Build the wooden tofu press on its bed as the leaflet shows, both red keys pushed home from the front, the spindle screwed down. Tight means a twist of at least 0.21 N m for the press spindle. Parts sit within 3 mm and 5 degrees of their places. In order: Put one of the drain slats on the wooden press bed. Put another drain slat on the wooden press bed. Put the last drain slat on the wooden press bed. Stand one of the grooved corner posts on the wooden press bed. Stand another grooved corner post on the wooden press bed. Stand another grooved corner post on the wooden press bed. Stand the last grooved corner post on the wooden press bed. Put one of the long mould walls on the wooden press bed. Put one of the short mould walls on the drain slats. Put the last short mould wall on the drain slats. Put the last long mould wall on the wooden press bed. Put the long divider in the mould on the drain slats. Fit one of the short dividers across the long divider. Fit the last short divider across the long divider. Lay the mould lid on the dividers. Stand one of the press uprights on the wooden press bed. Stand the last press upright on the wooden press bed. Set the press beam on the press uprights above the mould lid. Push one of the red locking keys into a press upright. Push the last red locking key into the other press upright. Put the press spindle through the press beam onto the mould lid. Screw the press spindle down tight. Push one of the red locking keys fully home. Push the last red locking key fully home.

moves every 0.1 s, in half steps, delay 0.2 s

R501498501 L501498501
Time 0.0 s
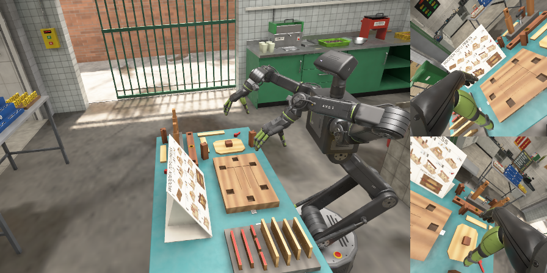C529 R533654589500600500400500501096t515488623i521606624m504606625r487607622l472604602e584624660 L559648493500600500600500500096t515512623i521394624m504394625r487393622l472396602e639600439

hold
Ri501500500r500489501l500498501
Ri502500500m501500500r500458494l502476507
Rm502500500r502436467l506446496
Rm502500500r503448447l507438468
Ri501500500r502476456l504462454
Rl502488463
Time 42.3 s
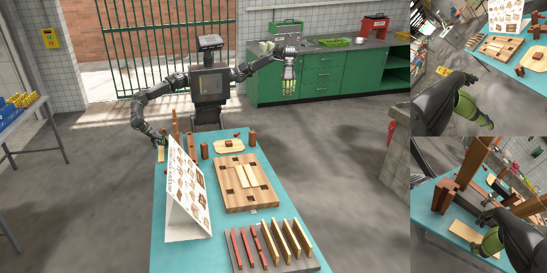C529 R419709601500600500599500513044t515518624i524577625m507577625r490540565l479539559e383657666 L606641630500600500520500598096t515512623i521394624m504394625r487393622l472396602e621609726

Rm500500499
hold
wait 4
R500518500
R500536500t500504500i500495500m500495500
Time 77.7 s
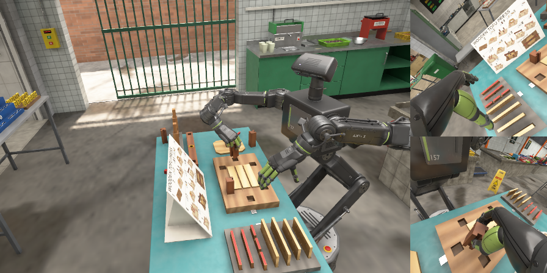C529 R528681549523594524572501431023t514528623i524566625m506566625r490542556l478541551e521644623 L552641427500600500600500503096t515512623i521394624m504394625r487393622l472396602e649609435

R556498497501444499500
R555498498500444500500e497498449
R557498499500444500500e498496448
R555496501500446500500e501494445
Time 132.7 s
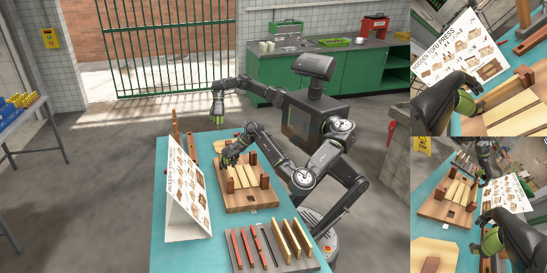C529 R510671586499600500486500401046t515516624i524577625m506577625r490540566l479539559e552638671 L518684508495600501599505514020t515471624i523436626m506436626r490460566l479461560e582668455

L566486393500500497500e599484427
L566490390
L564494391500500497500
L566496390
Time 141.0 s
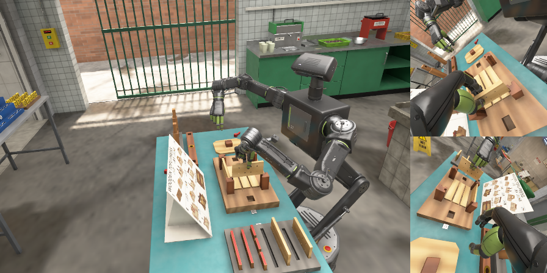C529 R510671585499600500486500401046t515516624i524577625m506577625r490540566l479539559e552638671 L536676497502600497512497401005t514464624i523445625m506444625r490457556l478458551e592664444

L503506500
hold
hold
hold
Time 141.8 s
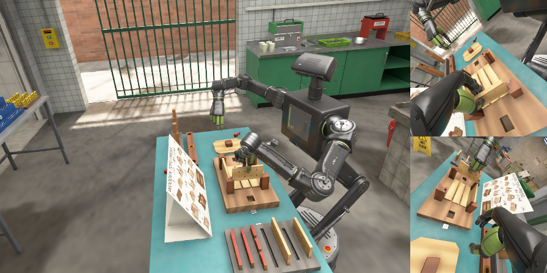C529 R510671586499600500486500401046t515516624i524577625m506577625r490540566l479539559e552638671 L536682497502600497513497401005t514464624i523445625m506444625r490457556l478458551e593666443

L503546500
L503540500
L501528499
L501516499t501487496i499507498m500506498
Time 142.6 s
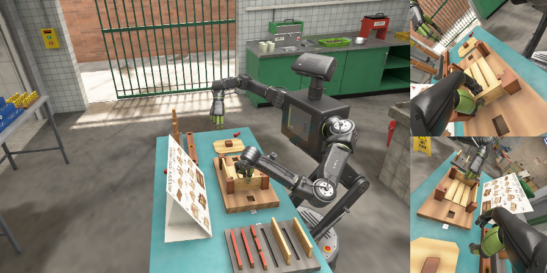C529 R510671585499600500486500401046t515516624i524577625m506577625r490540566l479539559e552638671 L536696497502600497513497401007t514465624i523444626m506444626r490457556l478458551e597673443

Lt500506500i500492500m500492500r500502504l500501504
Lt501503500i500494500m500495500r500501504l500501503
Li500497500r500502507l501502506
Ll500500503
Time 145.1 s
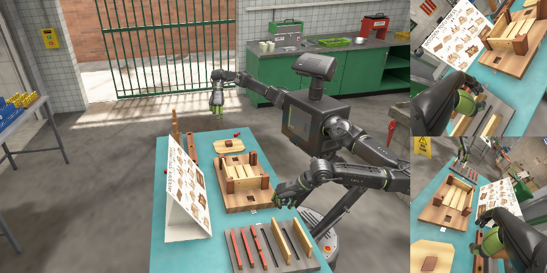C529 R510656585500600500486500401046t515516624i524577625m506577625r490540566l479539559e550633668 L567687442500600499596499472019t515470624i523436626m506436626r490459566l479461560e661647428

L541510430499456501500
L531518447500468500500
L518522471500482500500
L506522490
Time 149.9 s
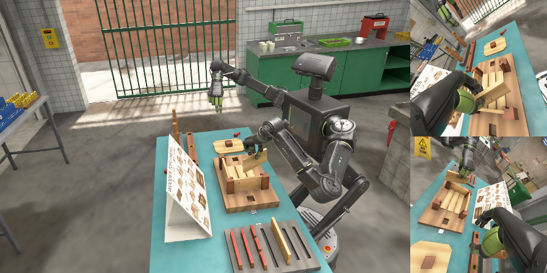C529 R510643585500600500486500401046t515516624i524577625m506577625r490540566l479539559e547629665 L545669505500600500559500419005t515464624i525444626m506444626r490457556l478458551e595664441

L460490609501538501500
L462492603501536501500
L471506578503528503500
L482522551503518503500
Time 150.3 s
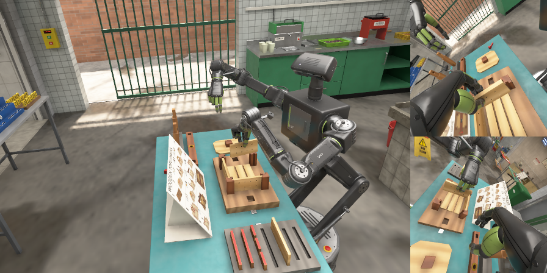C529 R510643586500600500486500401046t515516624i524577625m506577625r490540566l479539559e548629665 L534667532501600499528499404005t515464624i525444626m506444626r490457556l478458551e575661460

L493526523501508501500
L500522506
L501512499
hold
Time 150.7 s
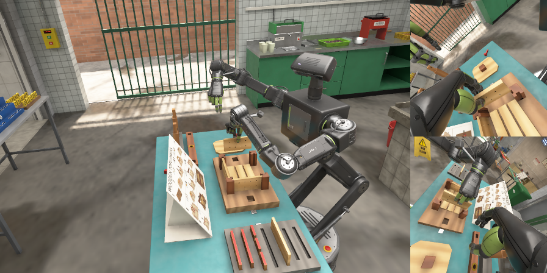C529 R510643586500600500486500401046t515516624i524577625m506577625r490540566l479539559e547629665 L529670545501600500513500401005t515464624i525444626m506444626r490457556l478458551e569661471

hold
hold
hold
L504498498
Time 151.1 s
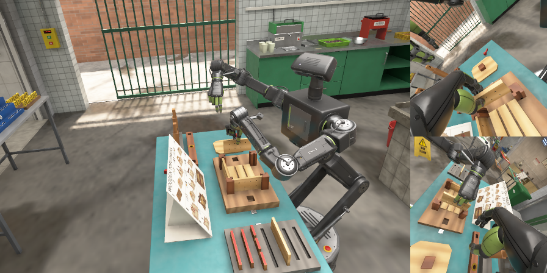C529 R510643586500600500486500401046t515516624i524577625m506577625r490540566l479539559e547629665 L529672545500600500514500401005t515464624i525444626m506444626r490457556l478458551e569662471

R505498497
R505496497
hold
hold
R504498498
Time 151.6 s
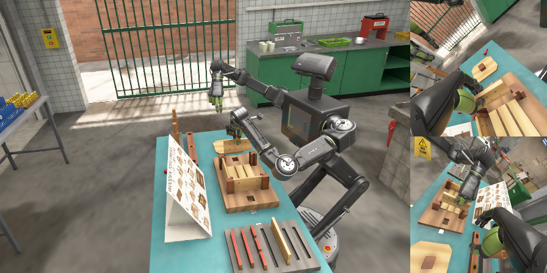C529 R510643585500600500486500401046t515516624i524577625m506577625r490540566l479539559e547629665 L529672545500600500514500401005t515464624i525444626m506444626r490457556l478458551e570663471

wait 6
L504510498503500503500
L505524497504498504500
L505526497504498501500
L505518497
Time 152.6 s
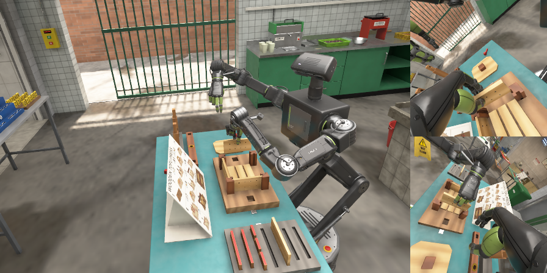C529 R510643585500600500486500401046t515516624i524577625m506577625r490540566l479539559e547629665 L529673545500600501514501401005t515464624i525444626m506444626r490457556l478458551e570663470

L504512498
L501506499
L501502499
hold
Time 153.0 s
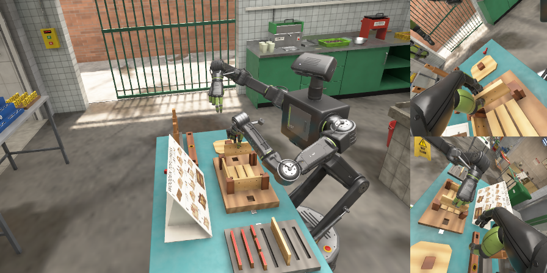C529 R510643585500600500486500401046t515516624i524577625m506577625r490540566l479539559e547629665 L530678545499600503515503401005t515464624i525444626m506444626r490457556l478458551e572667469

hold
hold
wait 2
L506496500
hold
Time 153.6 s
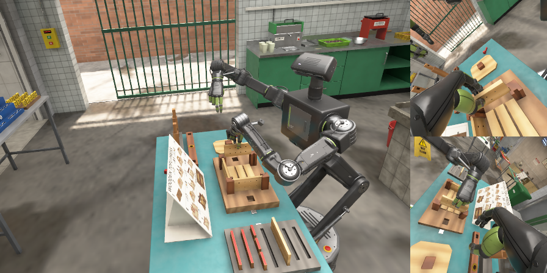C529 R510643585500600500486500401046t515516624i524577625m506577625r490540566l479539559e547629665 L530679545499600503514503401005t515464624i525444626m506444626r490457556l478458551e572668469

L504498498
hold
hold
L504516498
L504536498
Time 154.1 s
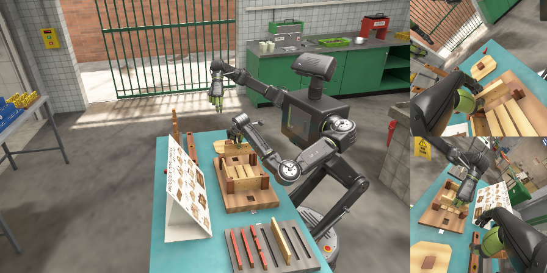C529 R510643585500600500486500401046t515516624i524577625m506577625r490540566l479539559e547629665 L530679545499600503514503401005t515464624i525444626m506444626r490457556l478458551e572668469

L503550497t503483495i497510496
L501550499
L501548499
L501540499
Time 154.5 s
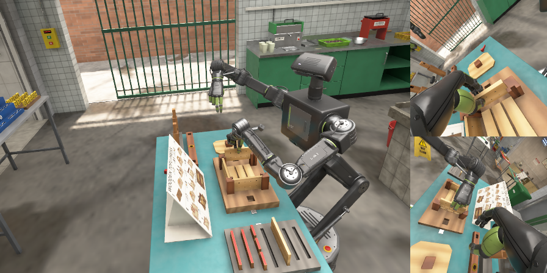C529 R510643585500600500486500401046t515516624i524577625m506577625r490540566l479539559e547629665 L530687545499600503514503401005t515464624i524444626m506444626r490457556l478458551e574672468

L503526500
L504516498t502487496i498508497m500507497
Lt501496499i499503499m500502499
Lt500501500i500499500m500499500
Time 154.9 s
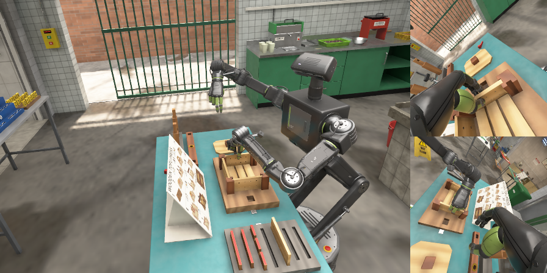C529 R510643585500600500486500401046t515516624i524577625m506577625r490540566l479539559e547629665 L530695545499600503514503401005t515464625i524444626m506444626r490457556l478458551e576677468

Lt500503500i500497500m500497500
Lt500505500i500495500m500495500
Lt500507499i500492499m500492499r500500503l500501504
Lt500504500i500494500m500495500r500501504l500501503
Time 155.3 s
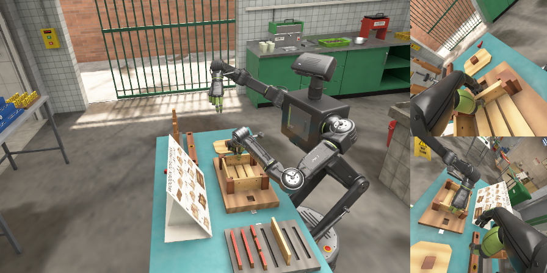C529 R510643585500600500486500401046t515516624i524577625m506577625r490540566l479539559e547629665 L530695545499600503514503401010t515467625i524442626m506442626r490457556l478458551e577677468

Lt500501500i500497500r500502507l501502506
Lr500501504l500500503
Lr500499503l500500503
Lr500500502l500500502
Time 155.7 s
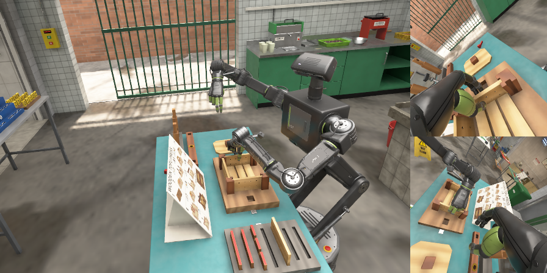C529 R510643585500600500486500401046t515516624i524577625m506577625r490540566l479539559e547629665 L530695545499600503514503401021t515471625i524435625m506436626r490459560l478460554e577677468

hold
Lr500500502
L501496499r500500502l500500501
L503478500r500501501e493484496
L503454500r500501501
L501432499l501501501
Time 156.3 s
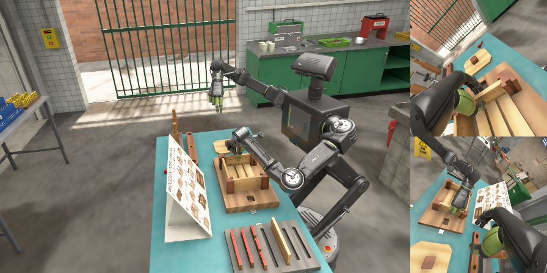C529 R510643585500600500486500401046t515516624i524577625m506577625r490540566l479539559e547629665 L530695545499600503514503401020t515471625i523436625m506436626r490459565l478460558e577677468

L503420500
L503426500
L504442498
L503458497
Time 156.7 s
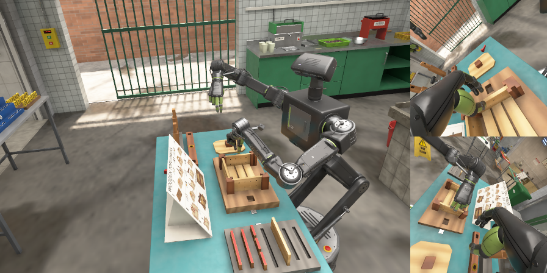C529 R510643585500600500486500401046t515516624i524577625m506577625r490540566l479539559e547629665 L530682545499600503514503401020t515471625i523436625m506436626r490460566l479461559e573670468

L501474499
hold
L503496500
hold
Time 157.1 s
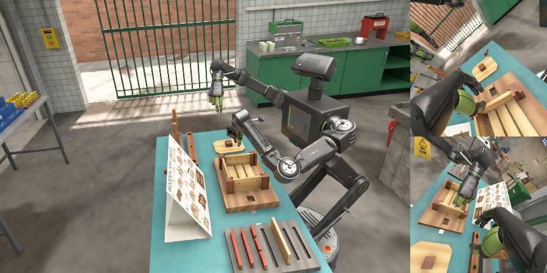C529 R510643585500600500486500401046t515516624i524577625m506577625r490540566l479539559e547629665 L530673545499600503514503401020t515471625i523436625m506436626r490460566l479461559e571664469

hold
B499500500
B491503502
B479506504
B471508505
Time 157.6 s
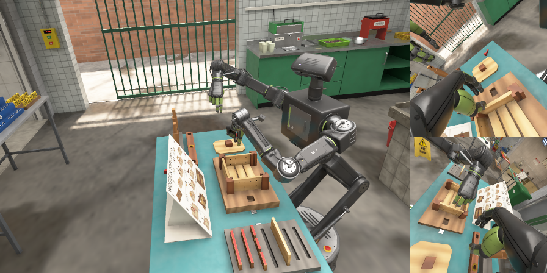C529 R510643585500600500486500401046t515516624i524577625m506577625r490540566l479539559e548629665 L530673545499600503514503401020t515471625i523436625m506436626r490460566l479461559e571664469

L514492499500500503500 B473508505
B485504503
hold
hold
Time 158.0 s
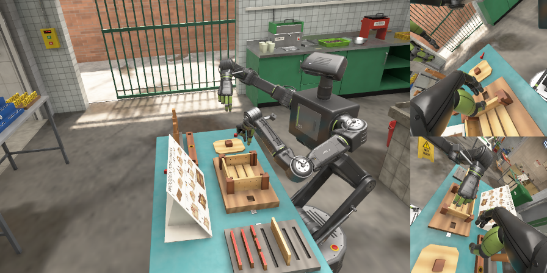C529 R524642585499600500487500401046t515516624i524577625m506577625r490540566l479539559e557629665 L544672545498600502516503401020t515471625i523436625m506436626r490460566l479461559e583664469

hold
hold
hold
hold
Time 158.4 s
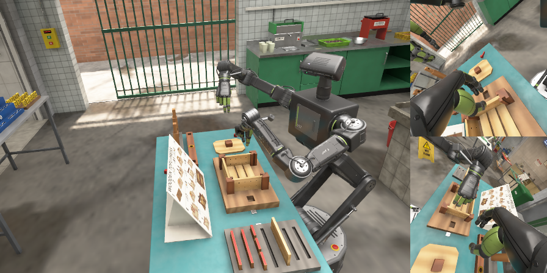C529 R520644585500600500487500401046t515516624i524577625m506577625r490540566l479539559e557629665 L541674545499600503516503401020t515471625i523436625m506436626r490460566l479461559e584664470

hold
hold
hold
L505482486500494500500
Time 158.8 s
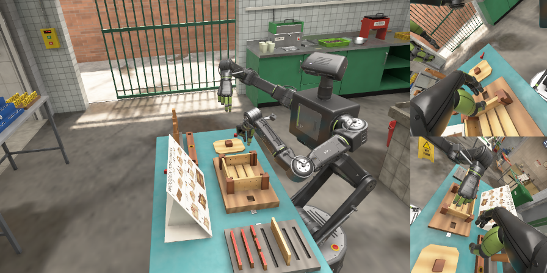C529 R522643585500600500487500401046t515516624i524577625m506577625r490540566l479539559e557629665 L542673545499600503516503401020t515471625i523436625m506436626r490460566l479461559e584664469

L509468465500488500500
L513480428500476500500
L514504397500464500500
L517516381500460500500
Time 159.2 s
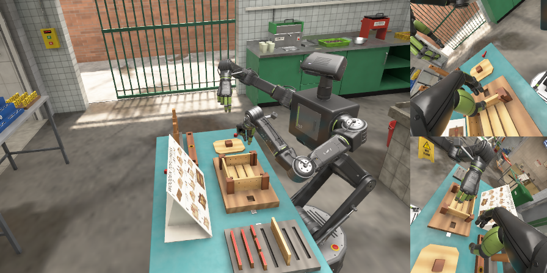C529 R521643585500600500487500401046t515516624i524577625m506577625r490540566l479539559e557629665 L543669540499600502522503403020t515471625i523436625m506436626r490460566l479461559e585663467

L518518380499458499500
L517518381499458499500
L516516383499458499500
L516516383499458499500
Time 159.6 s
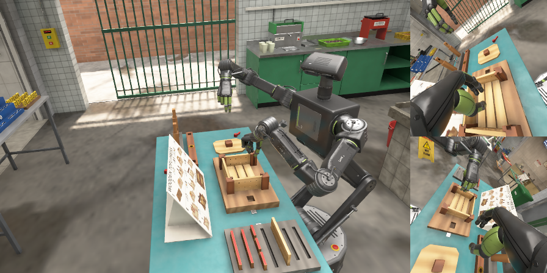C529 R521643585500600500487500401046t515516624i524577625m506577625r490540566l479539559e557629665 L545672517498600502547503412020t515471625i523436625m506436626r490460566l479461559e599666450

L515518380500458500500
L517518381500458500500
L518518380499458499500
L517518381499458499500
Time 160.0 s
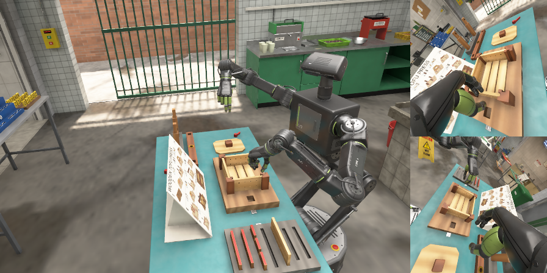C529 R521643585500600500487500401046t515516624i524577625m506577625r490540566l479539559e557629665 L548677489498600501575503434020t515471625i523436625m506436626r490460566l479461559e618668438

L514518382499458499500
L515518380499458499500
L517516381499458499500
L517518381500458500500
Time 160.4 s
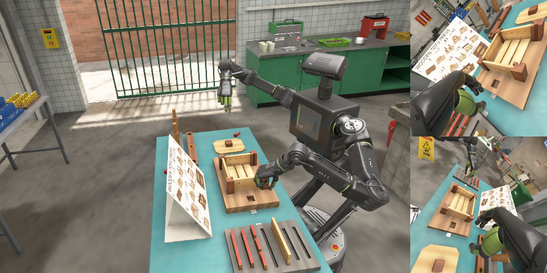C529 R521643585500600500487500401046t515516624i524577625m506577625r490540566l479539559e557629665 L552681463499600501592502461020t515471625i523436625m506436626r490460566l479461559e636667431

L517518381500458500500
L515516387499460499500
L515516396499462499500e528484495
L512522417497470500500
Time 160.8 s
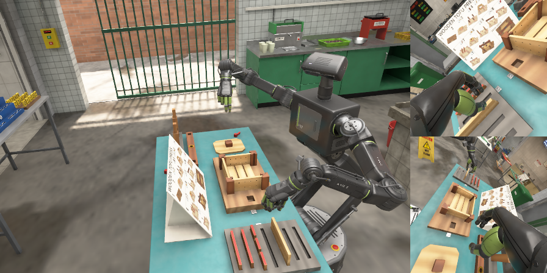C529 R521643585500600500487500401046t515516624i524577625m506577625r490540566l479539559e557629665 L554685440499600501599501488020t515471625i523436625m506436626r490460566l479461559e648665429

L509526441497478500500
L505526470500488500500
L504520490
L503512500
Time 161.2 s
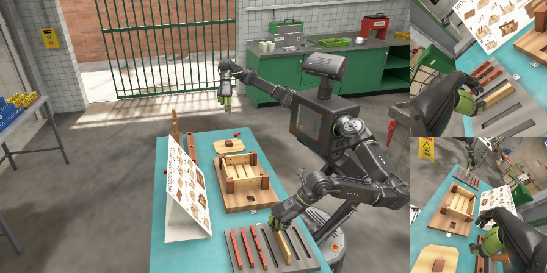C529 R521643585500600500487500401046t515516624i524577625m506577625r490540566l479539559e557629665 L556690422499600500599501511020t515471625i523436625m506436626r490460566l479461559e653663429

hold
hold
hold
hold
hold
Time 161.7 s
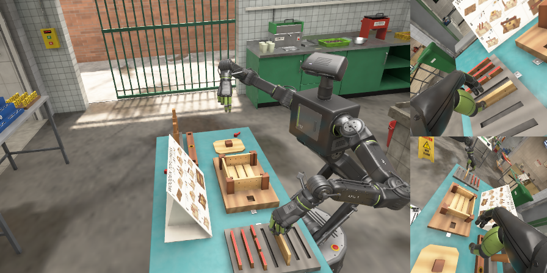C529 R521643585500600500487500401046t515516624i524577625m506577625r490540566l479539559e557629665 L557693420499600500599501513020t515471625i523436625m506436626r490460566l479461559e654664429

L500496503
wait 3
L502512504
L502528504499498501500
L502536504
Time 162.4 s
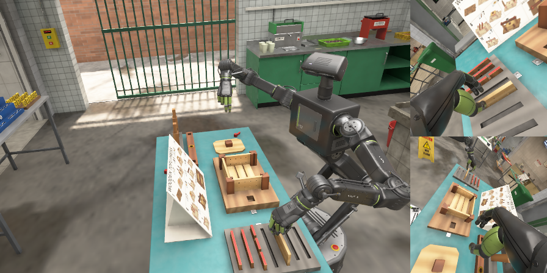C529 R521643585500600500487500401046t515516624i524577625m506577625r490540566l479539559e557629665 L556693420499600500599501513020t515471625i523436625m506436626r490460566l479461559e654664429

L503532503t500494500i500505500m500506500
L503524503
L501514501t500494500i500506500m500506500
L501506501t500494500i500506500m500506500
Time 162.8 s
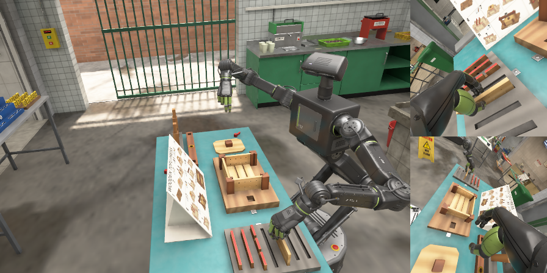C529 R521643585500600500487500401046t515516624i524577625m506577625r490540566l479539559e557629665 L556700421499600500599501513018t515470625i523437626m506437626r490460566l479461559e655665429

Lt500494500i500506500m500506500
Lt500498499i500501499m500502499
Lt501491496i499503498m500504497r500500499l500500499
Lt502484494i499506497m500506496r500500497l500500497
